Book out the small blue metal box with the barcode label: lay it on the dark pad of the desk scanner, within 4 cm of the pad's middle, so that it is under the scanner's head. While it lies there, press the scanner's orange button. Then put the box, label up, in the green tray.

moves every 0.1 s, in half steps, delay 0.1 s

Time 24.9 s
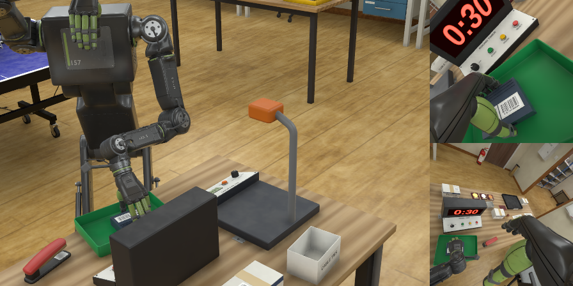C526 R413608633500600500506500400096t515488623i521606624m504606625r487607622l472604602e337583659 L426742612500600500442500582083t515501625i521402626m504403625r487403621l473408608e455701697

Ll499496498
L499490502t500509499i500493499m500491500r500490500l500492496
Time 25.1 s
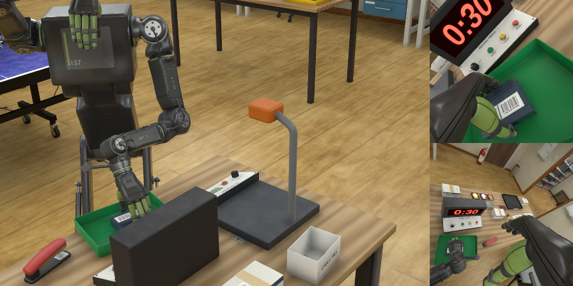C526 R413608633500600500506500400096t515488623i521606624m504606625r487607622l472604602e337583659 L426742612500600500442500582084t516501625i521404626m504402625r487402621l473406608e455701697

L497478501t500510498i500491498r500491500l500492496
L500456504
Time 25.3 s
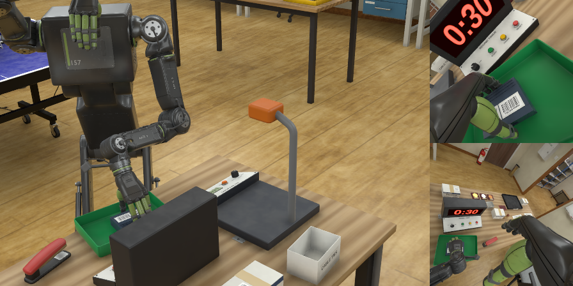C526 R413608633500600500506500400096t515488623i521606624m504606625r487607622l472604602e337583660 L426741612500600500442500582096t516509624i521397625m504395625r487394622l473403606e455700696

L503434511i500497499l499493497
L512424524l499494497
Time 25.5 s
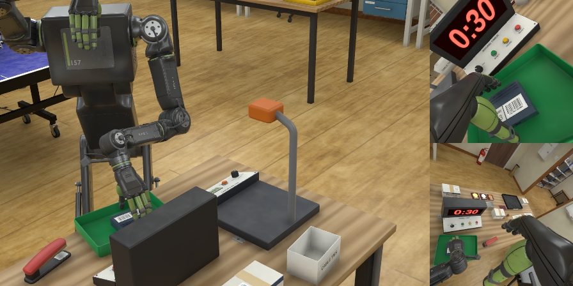C526 R413608633500600500506500400096t515488623i521606624m504606625r487607622l472604602e337583659 L427734613500600500442500582096t516511623i521395624m504394625r487393621l473400604e456700696

L521428545t499501500
L527442557e536500521
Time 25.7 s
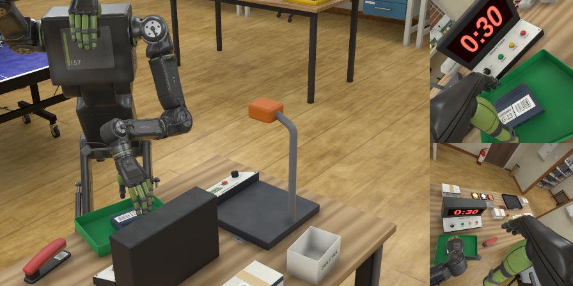C526 R413608633500600500506500400096t515488623i521606624m504606625r487607622l472604602e337583660 L428728616500600500442500582096t516511623i521395624m504393625r487393621l472396603e457700696

L527458557t500501500
L520472544
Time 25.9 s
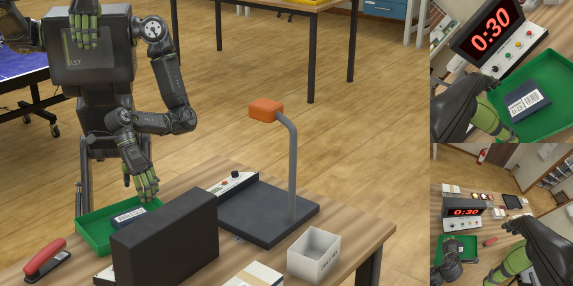C526 R413608633500600500506500400096t515488623i521606624m504606625r487607622l472604602e337583660 L431722622500600500442500582096t515512623i521394624m504393625r487393621l472396602e461700699

L513484532
L507490517
